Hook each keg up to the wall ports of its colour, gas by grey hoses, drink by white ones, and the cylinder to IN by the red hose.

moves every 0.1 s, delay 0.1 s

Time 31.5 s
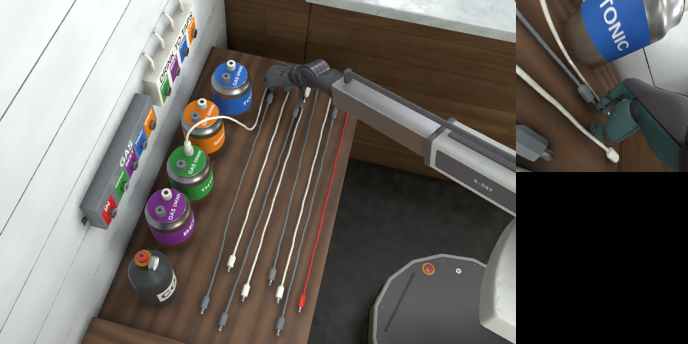C561 R513848520507593537405494531025t515528622i523567623m507567623r491532578l482532570e553794478

R498500501t501498500i500502500m500502500
R496499501t501496500i500504500m500503500
R495499502t501496500i500503500
R495499502
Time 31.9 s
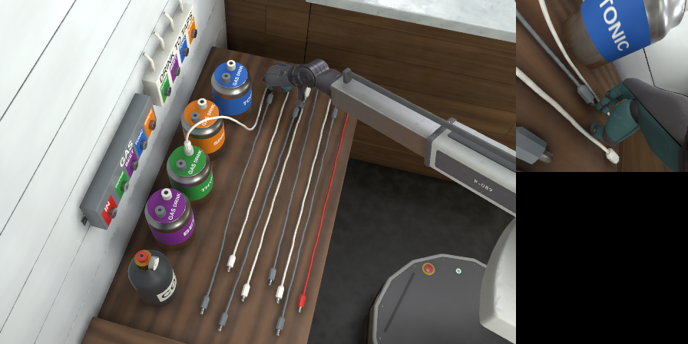C561 R512848520507593537405494531030t515525622i523570623m507569623r491532578l482532570e551794479

R495500502t500499500
R495500500t500501500
R495500494
R494500486
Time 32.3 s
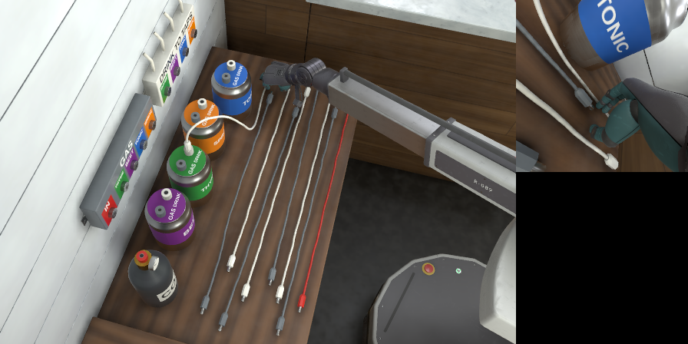C561 R510848520507593537405494531031t515524622i523570623m507570623r491532578l482532570e550794478

R494500482
R494500480
R494500482
R495500485
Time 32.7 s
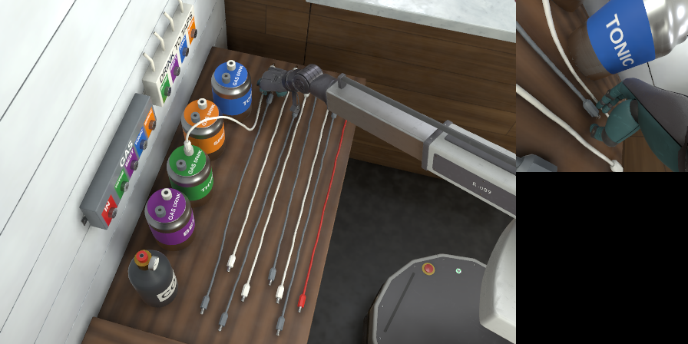C561 R507848513507593537405494531031t515525622i523570623m507570623r491532578l482532570e548794471

R496500489
R497500493
hold
hold
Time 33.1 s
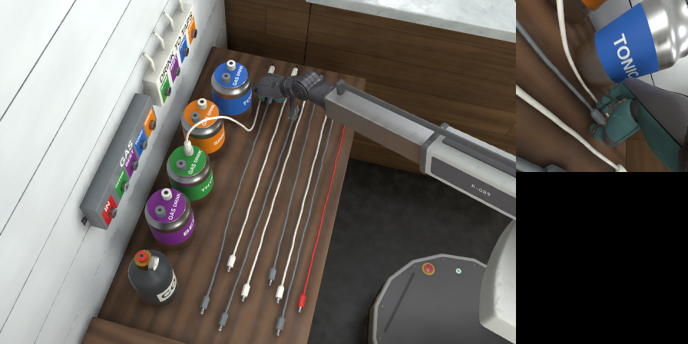C561 R506848508507593537405494531031t515525622i523570623m507570623r491532578l482532570e547794468

hold
R500501501499499501500t500503500i500495500m500497500
R500502501498499501500t500505500i500493500m500495500
Ri500493500
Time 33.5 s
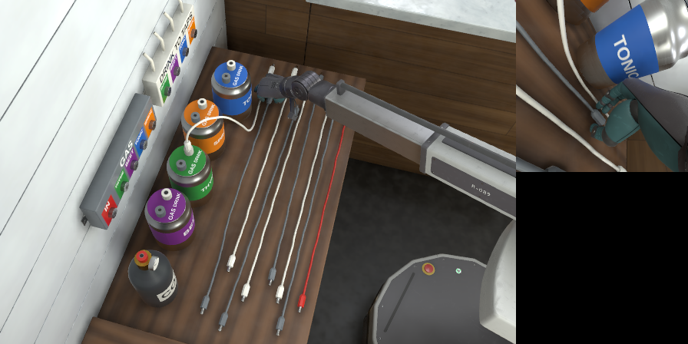C561 R506848509506593537405494530028t515526622i523568623m507569623r491532578l482532570e547794468

R500502501t500505500i500493499m500495500
Rt501505500i500494499m500495500
Rt501505500i500495499m500495500
Rt501505500i500496499m500495500
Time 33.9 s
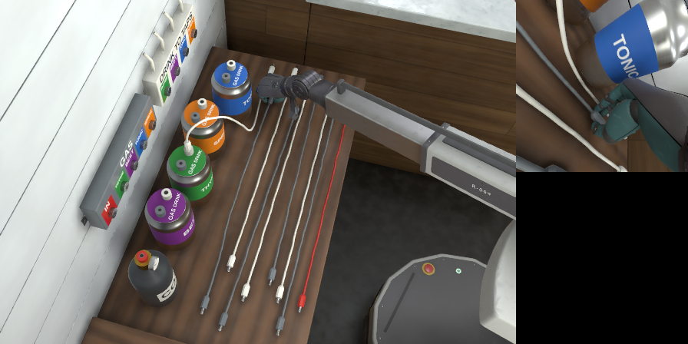C561 R506848509506593536405494530016t514530622i524560622m507561623r491532578l482532570e547794469

Rt501500500i500501500m500495500
Rt501502499i500501500m500499500
Rt502510497i499496499m499497498r500499498l501500499
Rt503519493i498491498m499493496r500499496l501499496
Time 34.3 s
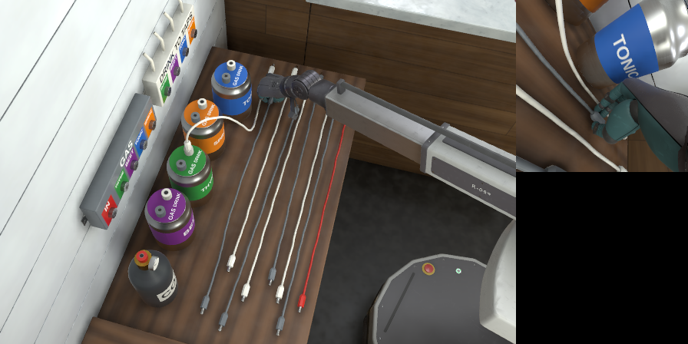C561 R506848509506593536405494530014t514531622i524560622m507560623r491531578l482532570e547794469

Rt504524491i498488497m499489495l502499496
Rr500499496l502499496
Rm499489495r500499496l502500496
R500500501r500499496l501499496
